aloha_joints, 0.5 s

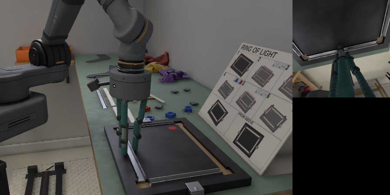R joints 13 88 28 106 -19 57 -99, 136 -373 39, -3 5 -100, -26 -97 -4, 27. Torso joints 716. Base. Camera -425 -749 381, 83 47 -30, 50 -87 0
[0.223, 1.533, 0.495, 1.842, -0.323, 0.993, -1.720, 0.21, 0.716, 0.000, 0.000, 0.000]

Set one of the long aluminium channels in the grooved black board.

[0.211, 1.591, 0.478, 1.885, -0.241, 0.926, -1.788, 0.13, 0.716, 0.000, 0.000, 0.000]
